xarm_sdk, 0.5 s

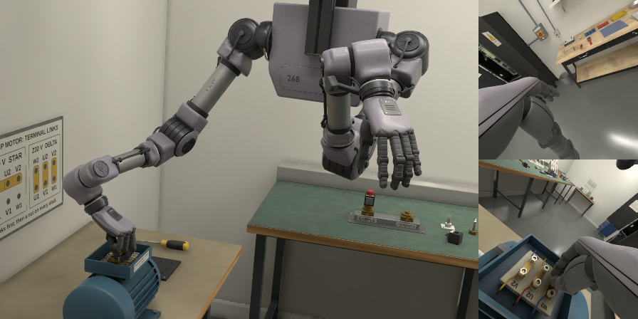R 407 -392 213, 0 0 -100, -24 97 0, 1, tips 16 39 124, 21 53 125, 5 57 125, -11 40 64, -27 38 58. L 564 263 599, 0 0 -100, -80 -61 0, 96, tips 15 12 123, 26 -105 124, 5 -106 125, -16 -106 122, -40 -102 103. Base. Camera 1638 436 883, -89 -37 -26, -40 91 7
right.set_servo_cartesian([407.5, -392.2, 212.8, 179.9, -0.1, -166.2])
right.set_gripper_position(6)
right.move_thumb(15.6, 39.3, 124.4)
right.move_index(21.0, 53.4, 125.2)
right.move_middle(5.0, 56.6, 125.2)
right.move_ring(-11.3, 40.0, 64.0)
right.move_little(-27.1, 37.7, 58.1)
left.set_servo_cartesian([564.4, 262.7, 599.1, -180.0, -0.1, -52.8])
left.set_gripper_position(850)
left.move_thumb(15.0, 12.0, 123.1)
left.move_index(25.9, -105.4, 124.4)
left.move_middle(5.0, -106.2, 125.3)
left.move_ring(-16.1, -106.3, 121.7)
left.move_little(-39.7, -102.0, 103.2)
base.move(0.0, 0.0, 0.0)

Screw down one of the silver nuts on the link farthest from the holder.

right.set_servo_cartesian([406.1, -391.3, 212.5, 180.1, -0.2, -194.1])
right.set_gripper_position(0)
right.move_thumb(16.5, 52.3, 119.5)
right.move_index(20.7, 50.3, 123.7)
right.move_middle(5.0, 48.6, 121.3)
right.move_ring(-11.4, 40.5, 58.4)
right.move_little(-27.1, 37.7, 54.6)
left.set_servo_cartesian([564.4, 262.8, 599.0, -180.0, -0.1, -52.7])
base.move(-0.1, 0.0, 0.0)
